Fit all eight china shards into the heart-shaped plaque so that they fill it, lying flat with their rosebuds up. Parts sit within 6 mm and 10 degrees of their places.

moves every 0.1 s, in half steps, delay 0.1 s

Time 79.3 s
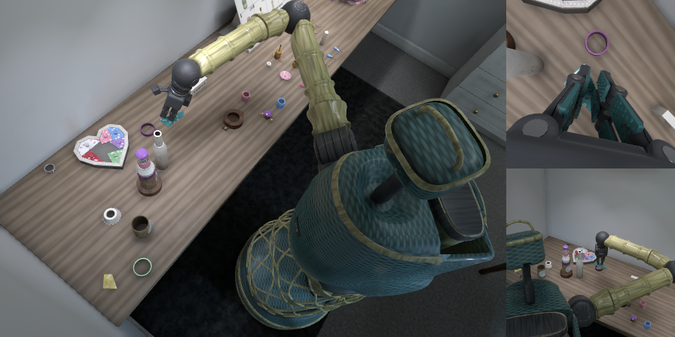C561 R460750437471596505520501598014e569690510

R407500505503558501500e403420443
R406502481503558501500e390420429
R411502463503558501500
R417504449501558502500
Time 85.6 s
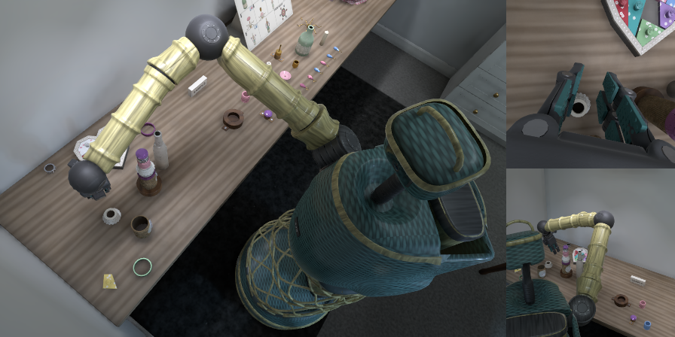C561 R414757357481594527582500558031e493657429

R524502395500456500500
R524502395500456500500
R522504396499456503500
R524504395499454503500
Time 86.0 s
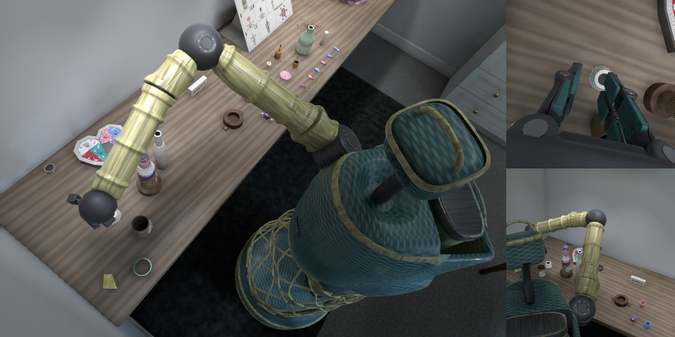C561 R420758334473594520558499581034e490656418

R524506395501454502500
R524506395500456500500
R522508400498462501500
R522508409498468501500
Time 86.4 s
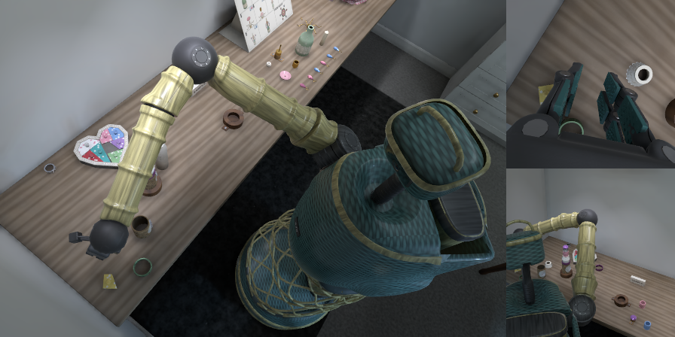C561 R425759311467594510527499596034e487657407

R518508422498478501500
R512510438498488501500
R506514466
R500516491
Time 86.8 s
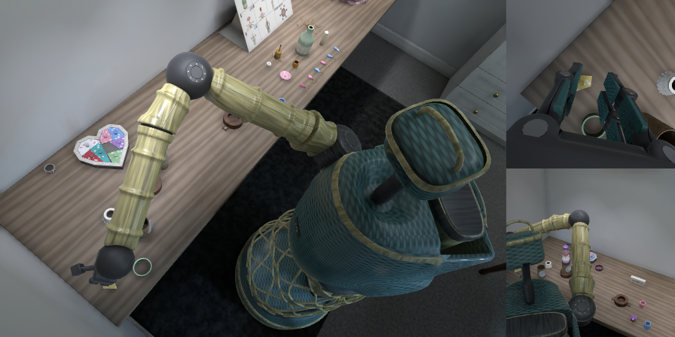C561 R429761293465594504510500599034e484660396

R500510500
hold
hold
hold
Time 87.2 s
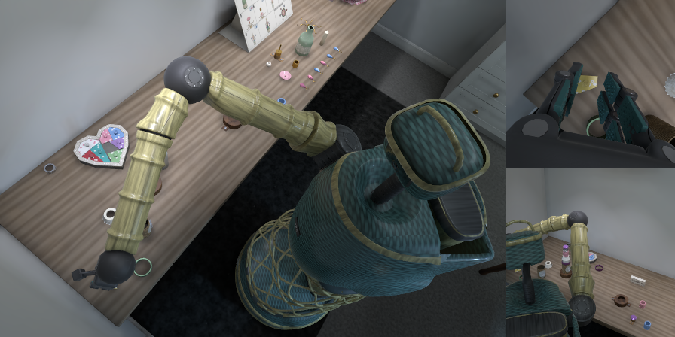C561 R429763292465594503510500600034e484661395

R496524500
R491548500
R491558500
R492552502
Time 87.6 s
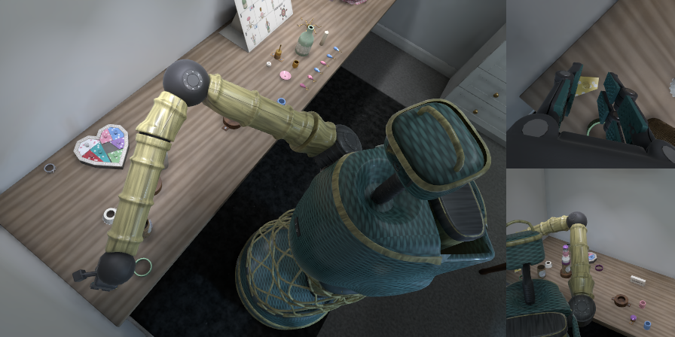C561 R428768292465594503510500600034e482664394

R495538503
R496526502500498500493
R497514499
R499506498
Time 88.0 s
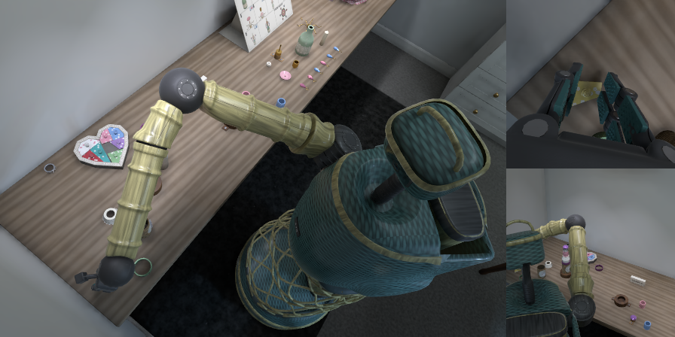C561 R427777292465594503509500600034e480669392

hold
R500500500500500500481
hold
hold
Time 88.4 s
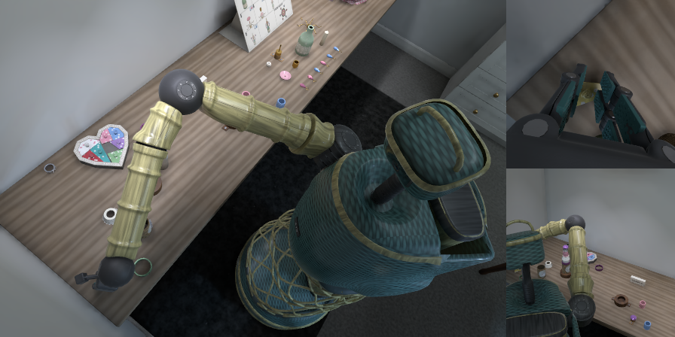C561 R427778292465594503509500600015e480669392

hold
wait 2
R500478500
R497456504
R492436520
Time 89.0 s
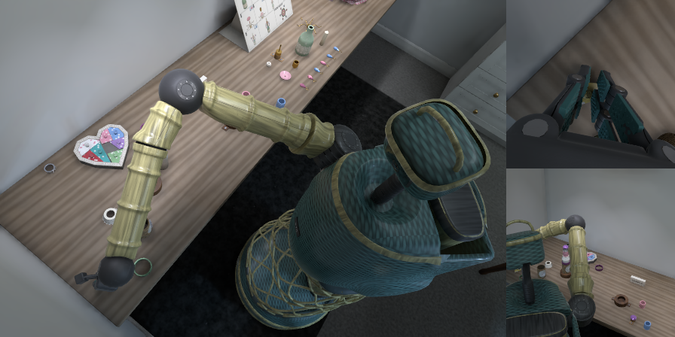C561 R427777292465594503509500600013e480668392

R484430539500496500500
R473434562500492500500
R467442578500490500500
R463452587499488498500
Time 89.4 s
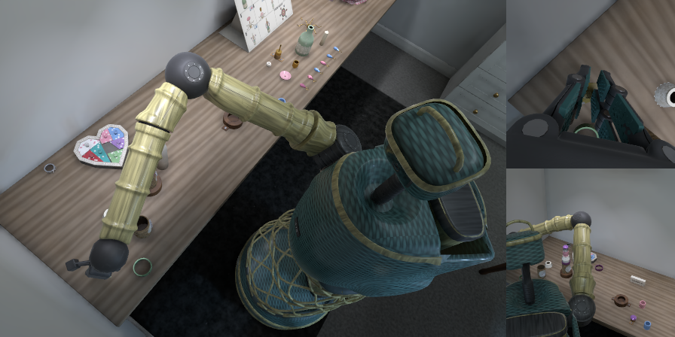C561 R423763301464593502506500600013e484662402

R460460591500488500500
R460468595502488499500
R462472596502488499500
R465476597500488500500
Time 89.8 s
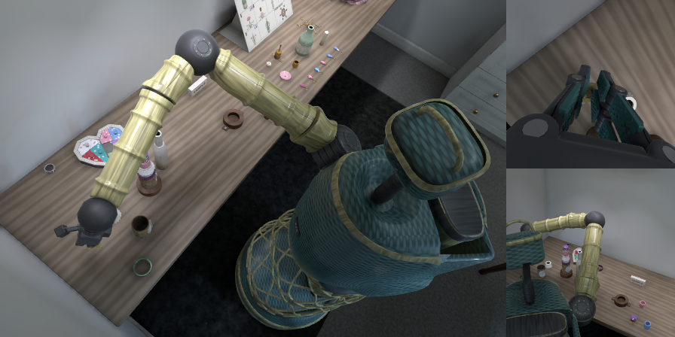C561 R414754320465594499497500600013e489660421

R468480598500488500500
R472486603500488500500
R478492604500488500500
R483500606500488500500
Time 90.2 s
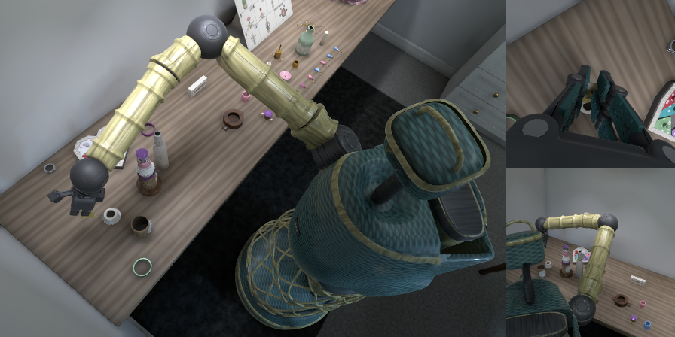C561 R407749342465594495487500599013e495663439

R487506605500488500500
R493512604500488500500
R498516606503488501500
R503520606503488501500
